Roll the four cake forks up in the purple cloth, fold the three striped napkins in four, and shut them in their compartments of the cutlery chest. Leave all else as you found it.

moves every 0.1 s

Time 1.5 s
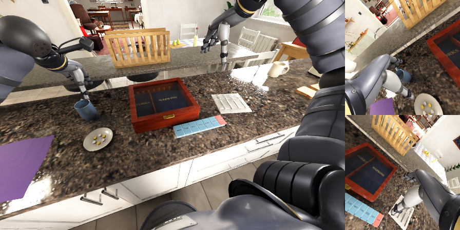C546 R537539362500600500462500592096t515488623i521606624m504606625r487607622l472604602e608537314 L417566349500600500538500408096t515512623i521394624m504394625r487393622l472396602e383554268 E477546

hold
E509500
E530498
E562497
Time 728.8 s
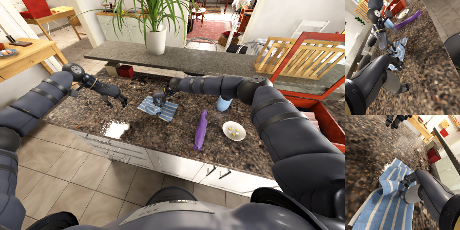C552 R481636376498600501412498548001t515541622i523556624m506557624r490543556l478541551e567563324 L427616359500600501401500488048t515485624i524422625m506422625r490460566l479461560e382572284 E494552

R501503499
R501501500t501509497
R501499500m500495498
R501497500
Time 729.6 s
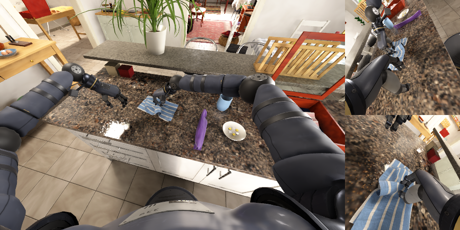C552 R481633376499600501412499548000t515541622i523556624m506556624r490543556l478541551e567561324 L427616359500600500401500488048t515485624i524422625m506422625r490460566l479461560e382572284 E494552

R500493500
R500495500
hold
hold
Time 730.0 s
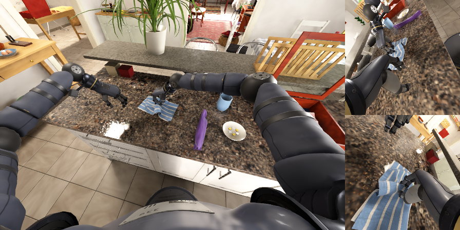C552 R481631375499600501412499548000t515541622i523556624m506556624r490543556l478541551e568560324 L427616359500600500401500488048t515485624i524422625m506422625r490460566l479461560e382572284 E494552

hold
R501494499
R501488498
R501480497
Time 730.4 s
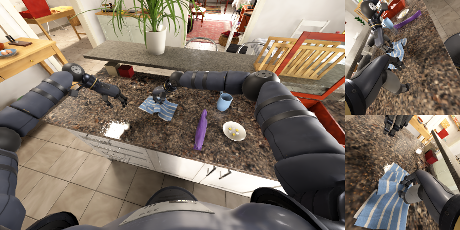C552 R481627375499600501412499548000t515541622i523556624m506556624r490543556l478541551e569558324 L427616359500600500401500488048t515485624i524422625m506422625r490460566l479461560e382572284 E494552

R501475496
R502472496499500499500
R502473495499500499500e505482499 Le500500501
R502473495e505482499
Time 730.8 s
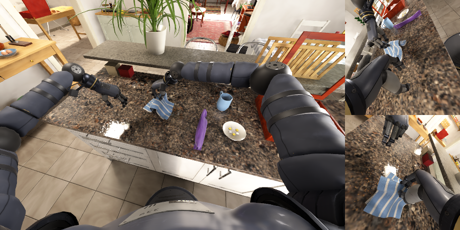C552 R482615373499600500412499548000t515541622i523556624m506556624r490543556l478541551e571551324 L427615359500600500401500489048t515485624i524422625m506422625r490460566l479461560e382572284 E494552

R503473495e506482498
R505474493500502500500
R507475491500504500500
R509476489499505500500
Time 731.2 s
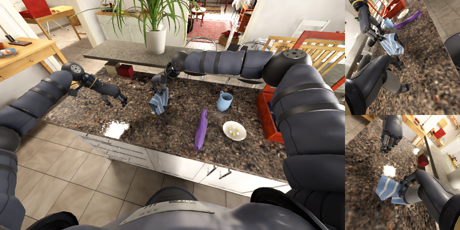C552 R484604370499600500414499551000t515541622i523556624m506556624r490543556l478541551e575543322 L427615359500600500401500488048t515485624i524422625m506422625r490460566l479461560e382572284 E494552

R510477488499505500500
R510478487500505499500
R510478487500506499500
R510478487500506500500
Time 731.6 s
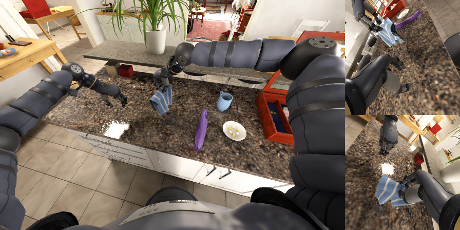C552 R489594364500600500419500558000t515541622i523556624m506556624r490543556l478541551e581535320 L427615359500600500401500488048t515485624i524422625m506422625r490460566l479461560e382572284 E494552

R511478487499506500500e512481491
R511477487499506500500t502511496
R510477488500506500500
R510478487500505499500
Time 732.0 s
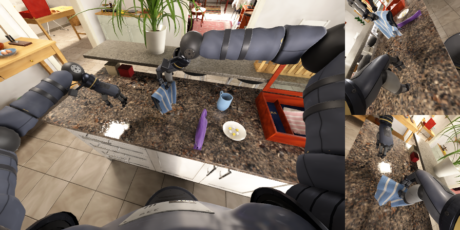C552 R493584359500600500424500565000t515541622i523556624m506556624r490543556l478541551e586528315 L427615359500600500401500488048t515485624i524422625m506422625r490460566l479461560e382572284 E494552

R510479488499505499500
R508482490499505500500
R506487493500503500500
R503494496
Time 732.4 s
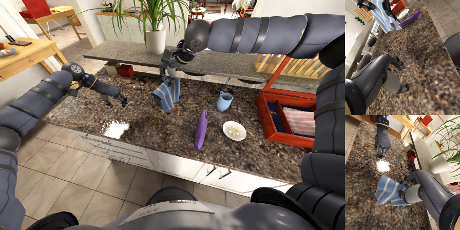C552 R496578355500600500428500570000t515541622i523556624m506556624r490543556l478541551e590524312 L427615359500600500401500488048t515485624i524422625m506422625r490460566l479461560e382572284 E494552

hold
hold
hold
R500500500500501500500
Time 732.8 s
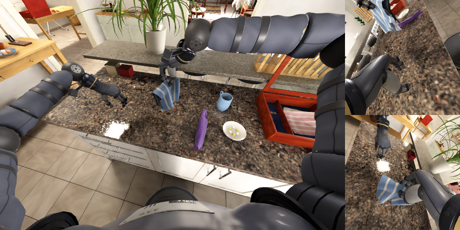C552 R496578355500600500428500570000t515541622i523556624m506556624r490543556l478541551e590523312 L427615359500600500401500488048t515485624i524422625m506422625r490460566l479461560e382572284 E494552

hold
hold
hold
hold
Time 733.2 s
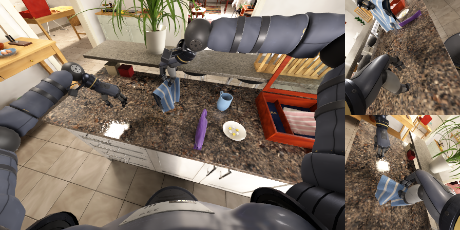C552 R496578355500600500429500570000t515541622i523556624m506556624r490543556l478541551e590523312 L427615359500600500401500488048t515485624i524422625m506422625r490460566l479461560e382572284 E494552

hold
hold
hold
hold
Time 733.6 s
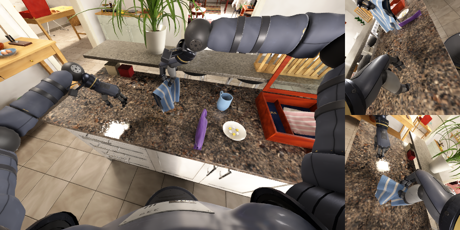C552 R496578355500600500429500570000t515541622i523556624m506556624r490543556l478541551e590523312 L427615359500600500401500488048t515485624i524422625m506422625r490460566l479461560e382572284 E494552

hold
hold
R508499496
R517498492500501500500
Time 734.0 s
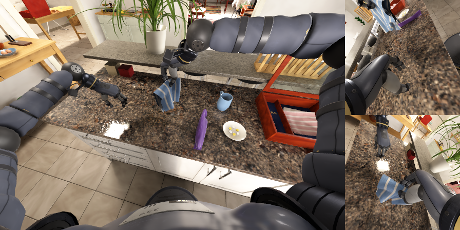C552 R499577354500600500429500570000t515541622i523556624m506556624r490543556l478541551e592523311 L427615359500600500401500488048t515485624i524422625m506422625r490460566l479461560e382572284 E494552

R526496487500502500500e524497485
R533496484500502500500e530498480
R536495483500502500500e535502477
R535496483500502500500e532505477
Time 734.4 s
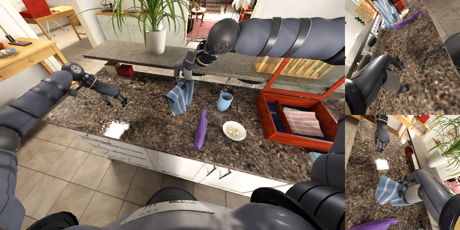C552 R512576347500600500431500572000t515541622i523556624m506556624r490543556l478541551e604524303 L427615359500600500401500488048t515485624i524422625m506422625r490460566l479461560e382572284 E494552

R528497487500502500500e526504480
R520498491
R510499495
R503500498
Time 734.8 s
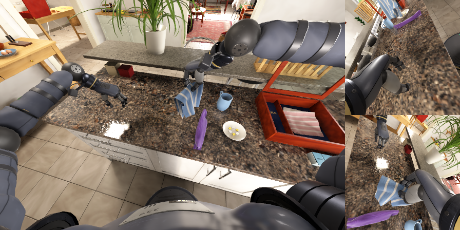C552 R520575344500600500432500573000t515541622i523556624m506556624r490543556l478541551e612525297 L427615359500600500401500488048t515485624i524422625m506422625r490460566l479461560e382572284 E494552

hold
hold
hold
hold
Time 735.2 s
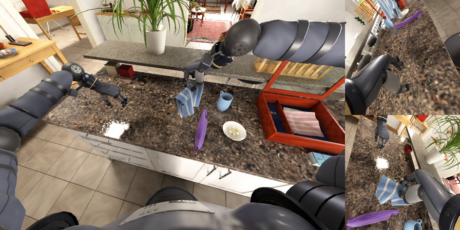C552 R520575344500600500432500573000t515541622i523556624m506556624r490543556l478541551e612525297 L427615359500600500401500488048t515485624i524422625m506422625r490460566l479461560e382572284 E494552

hold
hold
hold
hold
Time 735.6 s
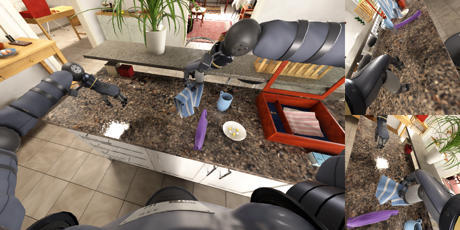C552 R520575344500600500432500573000t515541622i523556624m506556624r490543556l478541551e612525297 L427615359500600500401500488048t515485624i524422625m506422625r490460566l479461560e382572284 E494552

hold
R515485484
R523478476
R492507508500501500500
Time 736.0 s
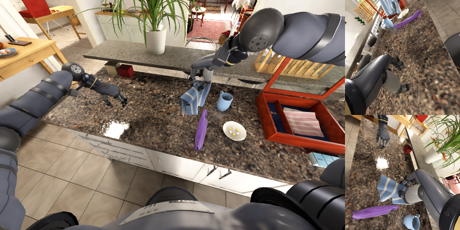C552 R525570339500600501432499574000t515541622i523556624m506556624r490543556l478541551e617526291 L427615359500600500401500488048t515485624i524422625m506422625r490460566l479461560e382572284 E494552

R462537540e460500542
R488512513e490498510
R527472471m500494498e531498466
R509490489e508499491
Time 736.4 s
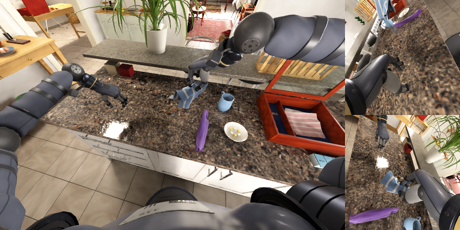C552 R524571339500600500433500574000t515541622i523556624m506556624r490543556l478541551e617525292 L427616358500600500401500488048t515485624i524422625m506422625r490460566l479461560e383572282 E494552

R475528526e467503534
R492509509e492500509
R527471471e533499464
R520478477e523499475
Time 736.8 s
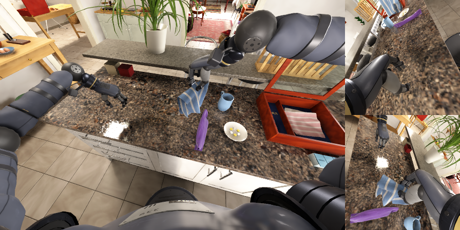C552 R525570338500600500433500574000t515540622i523556624m506556624r490543556l478541551e617525291 L427616358500600500401500488048t515485624i524422625m506422625r490460566l479461560e384572282 E494552

R494508504e489499512
R485518516
hold
hold
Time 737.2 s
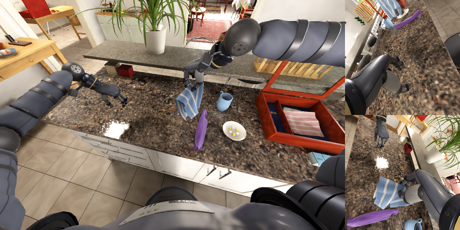C552 R520575344500600499433501574000t515540622i523556624m506556624r490543556l478541551e612525296 L427615358500600500401500488048t515485624i524422625m506422625r490460566l479461560e382572283 E494552

hold
hold
hold
hold
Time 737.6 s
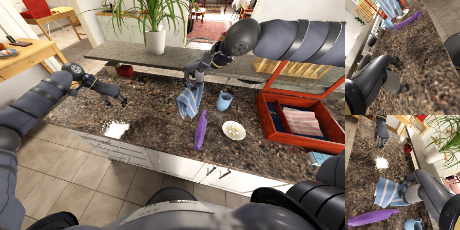C551 R520575344500600500433500574000t515540622i523556624m506556624r490543556l478541551e611525297 L426615359500600501401500488048t515485624i524422625m506422625r490460566l479461560e381572285 E494552

R498501502
hold
hold
R501499498
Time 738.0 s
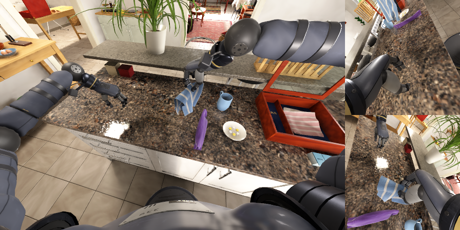C552 R520575344500600500433500574000t515540622i523556624m506556624r490543556l478541551e612525297 L427615359500600500401500488048t515485624i524422625m506422625r490460566l479461560e382572284 E494552

hold
hold
hold
hold
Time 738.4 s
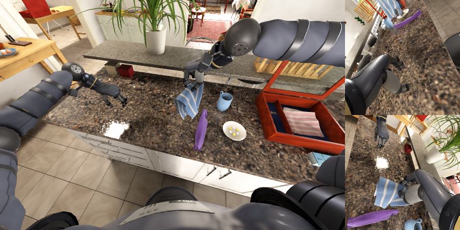C552 R520575344500600500433500574000t515540622i523556624m506556624r490543556l478541551e612525297 L427615359500600500401500488048t515485624i524422625m506422625r490460566l479461560e382572284 E494552

R501499499
hold
hold
hold
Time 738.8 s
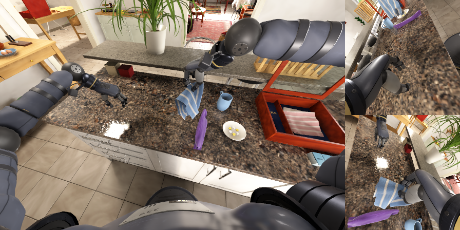C552 R520575343500600500433500574000t515540622i523556624m506556624r490543556l478541551e612525297 L427615359500600500401500488048t515485624i524422625m506422625r490460566l479461560e382572284 E494552

hold
hold
hold
R500500500
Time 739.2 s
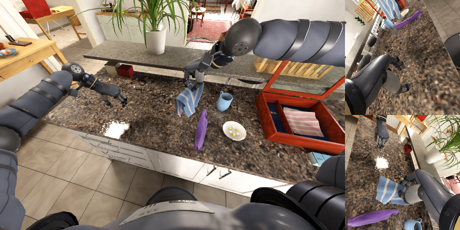C552 R520575344500600500433500574000t515540622i523556624m506556624r490543556l478541551e612525297 L427615359500600500401500488048t515485624i524422625m506422625r490460566l479461560e382572284 E494552

hold
hold
hold
hold
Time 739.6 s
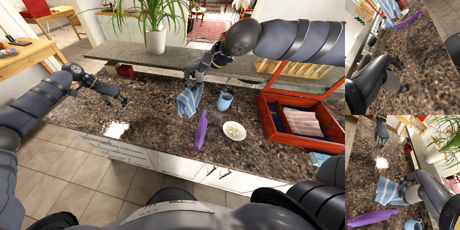C552 R520575344500600500433500574000t515540622i523556624m506556624r490543556l478541551e612525297 L427615359500600500401500488048t515485624i524422625m506422625r490460566l479461560e382572284 E494552

hold
hold
hold
hold
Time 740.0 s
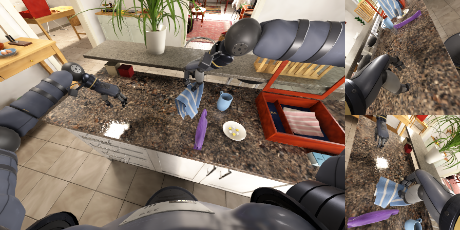C552 R520575344500600500433500574000t515540622i523556624m506556624r490543556l478541551e612525297 L427615359500600500401500488048t515485624i524422625m506422625r490460566l479461560e382572284 E494552

hold
hold
hold
hold
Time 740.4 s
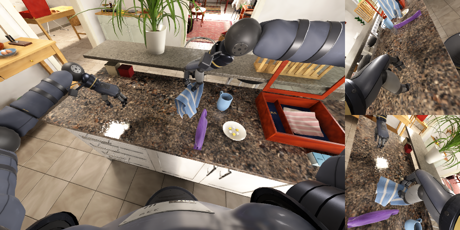C552 R520575344500600500433500574000t515540622i523556624m506556624r490543556l478541551e612525297 L427615359500600500401500488048t515485624i524422625m506422625r490460566l479461560e382572284 E494552

hold
hold
hold
hold
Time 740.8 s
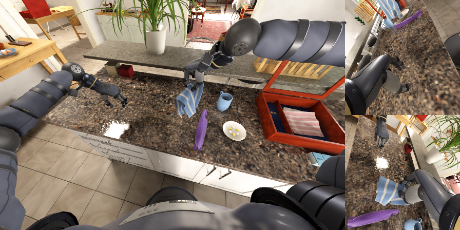C552 R520575344500600500433500574000t515540622i523556624m506556624r490543556l478541551e612525297 L427615359500600500401500488048t515485624i524422625m506422625r490460566l479461560e382572284 E494552

hold
hold
hold
hold
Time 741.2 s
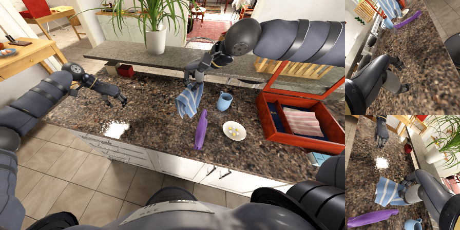C552 R520575344500600500433500574000t515540622i523556624m506556624r490543556l478541551e612525297 L427615359500600500401500488048t515485624i524422625m506422625r490460566l479461560e382572284 E494552

hold
hold
R507500498500501500500
R515500496500503500500
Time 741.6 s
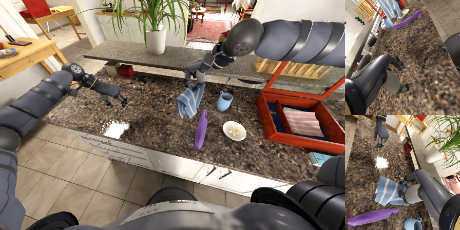C552 R522575343500600500433500575000t515540622i523556624m506556624r490543556l478541551e613525296 L427615359500600500401500488048t515485624i524422625m506422625r490460566l479461560e382572284 E494552

R525499494500506500500
R531499493500507500500
R534499492500508500500
R534499492500508500500
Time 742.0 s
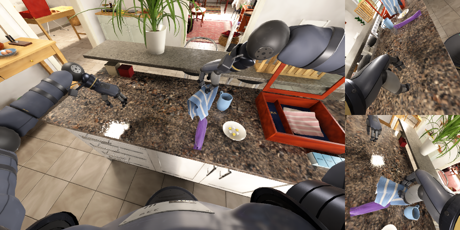C552 R535575340500600500442500582000t515540622i523556624m506556624r490543556l478541551e621529287 L427615359500600500401500488048t515485624i524422625m506422625r490460566l479461560e382572284 E494552

R533499493500508500500e520510473
R533499493500508500500
R533499492500508499500
R533500492499508499500
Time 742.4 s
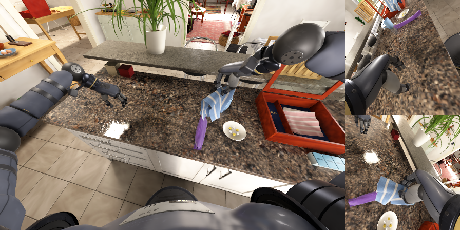C552 R550574337500600500452500588000t515540622i523556624m506556624r490543556l478541551e630535275 L427615359500600500401500488048t515485624i524422625m506422625r490460566l479461560e382572284 E494552

R533499493499508500500
R533499493500508500500
R533500492500507499500
R533500492500507499500
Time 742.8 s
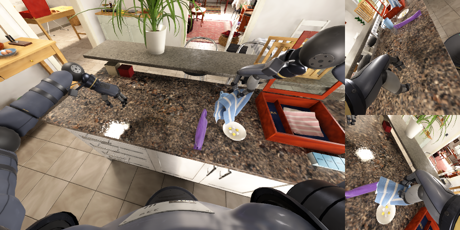C552 R564574333500600500463500593000t515540622i523556624m506556624r490543556l478541551e635544264 L427615359500600500401500488048t515485624i524422625m506422625r490460566l479461560e382572284 E494552

R533499493500508500500
R533499493500508500500
R534499493500508500500
R534499492500508500500
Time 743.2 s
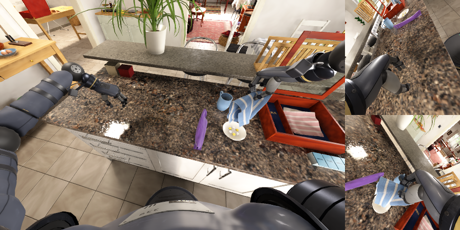C552 R579574330499600501474499597000t515540622i523556624m506556624r490543556l478541551e638552253 L427615359500600500401500488048t515485624i524422625m506422625r490460566l479461560e382572284 E494552

R533500491499508499500
R532500490500507499500e500519480
R531501489500506500500e499522480
R531502488500506500500
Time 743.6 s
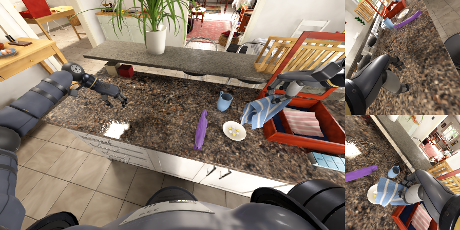C552 R593574326499600501484499599000t515540622i523556624m506556624r490543556l478541551e638561243 L427615359500600500401500488048t515485624i524422625m506422625r490460566l479461560e382572284 E494552

R532503487499506499500
R532502487499506499500
R531501487500506500500
R531502487500505500500e495518483
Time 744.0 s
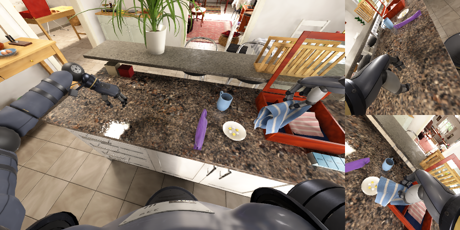C552 R606575320500600500493500600000t515540622i523556624m506556624r490543556l478541551e636569235 L427615359500600500401500488048t515485624i524422625m506422625r490460566l479461560e382572284 E494552

R531502487500505500500e495517484
R531502487500506500500e495514485
R532502487500506499500e494513488
R531502487500506499500
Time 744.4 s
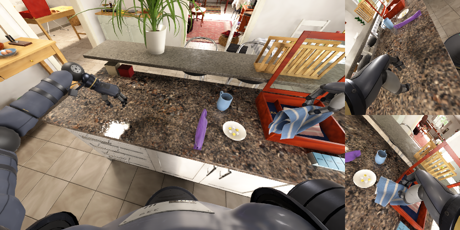C552 R620576314500600501502499600000t515540622i523556624m506556624r490543556l478541551e634576228 L427615359500600500401500488048t515485624i524422625m506422625r490460566l479461560e382572284 E494552

R531502487500506500500
R531502487499506500500
R532502487499506500500
R532502487500506499500e496508493
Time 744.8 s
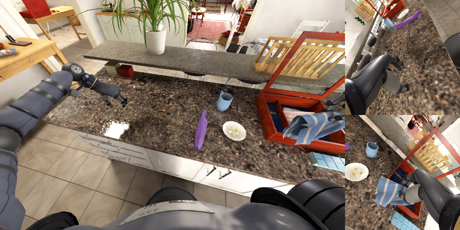C552 R634577308499600500511500599000t515540622i523556624m506556624r490543556l478541551e632578223 L427615359500600500401500488048t515485624i524422625m506422625r490460566l479461560e382572284 E494552

R531502487500506499500e496508494
R531502487500505500500e497504495
R531502487500505500500e497503494
R531502487500506499500e497504494
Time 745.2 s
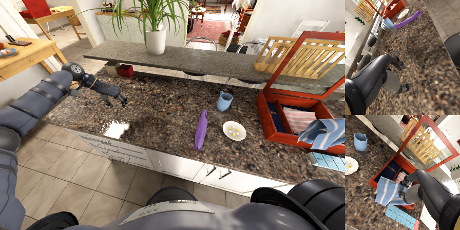C552 R648578303500600500519500598000t515540622i523556624m506556624r490543556l478541551e630581221 L427615359500600500401500488048t515485624i524422625m506422625r490460566l479461560e382572284 E494552

R531504488500506499500e498502495
R530507488500505500500e498502495
R528513490500503500500e496505494
R525520492e495506494
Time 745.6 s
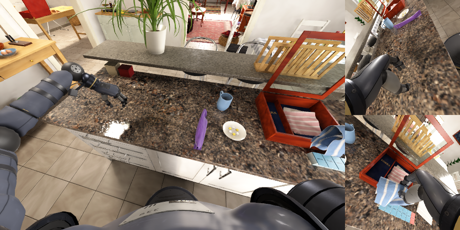C552 R660583298500600500525500597000t515540622i523556624m506556624r490543556l478541551e629582219 L427615359500600500401500488048t515485624i524422625m506422625r490460566l479461560e382572284 E494552

R522525494e495507494
R521526496e495508495
R519523504
R517521514
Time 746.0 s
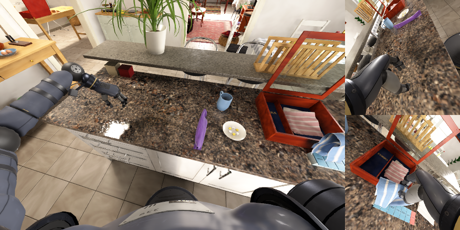C552 R669593298500600500525500597000t515540622i523556624m506556624r490543556l478541551e627585217 L427615359500600500401500488048t515485624i524422625m506422625r490460566l479461560e382572284 E494552

R513516524
R509512530
R508510531
R508510531e508492520
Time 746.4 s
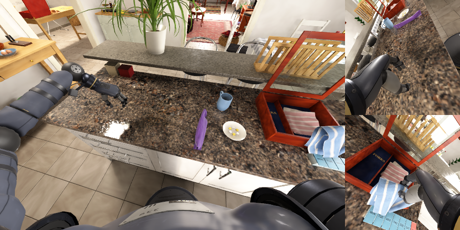C552 R674599310500600500525500597000t515540622i523556624m506556624r490543556l478541551e631581223 L427615359500600500401500488048t515485624i524422625m506422625r490460566l479461560e382572284 E494552

R507510531e507492521
R507510531e507490521
R508511531
R508512530
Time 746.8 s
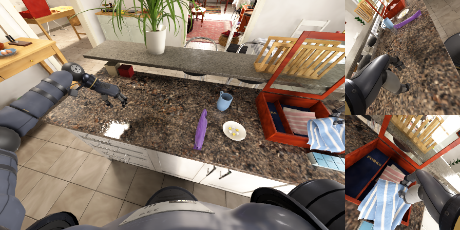C552 R677604324500600500525500597000t515540622i523556624m506556624r490543556l478541551e634576233 L427615359500600500401500488048t515485624i524422625m506422625r490460566l479461560e382572284 E494552

R506509524
R504506517
R502503508
R501501502
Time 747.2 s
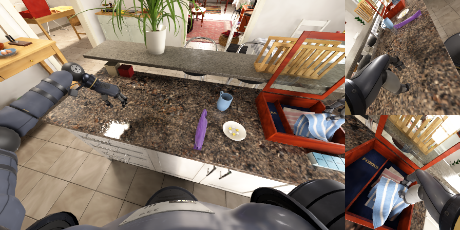C552 R679606330500600500525500597000t515540622i523556624m506556624r490543556l478541551e636571239 L427615359500600500401500488048t515485624i524422625m506422625r490460566l479461560e382572284 E494552

hold
R499500500500501500500
hold
hold
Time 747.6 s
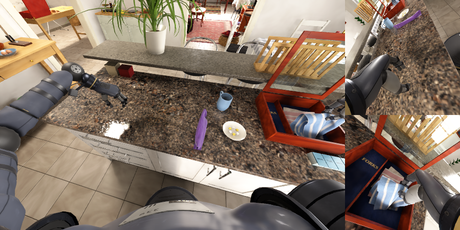C552 R679606330500600500526500597000t515540622i523556624m506556624r490543556l478541551e636571239 L427615359500600500401500488048t515485624i524422625m506422625r490460566l479461560e382572284 E494552

hold
hold
hold
R499500501
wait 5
R501501502
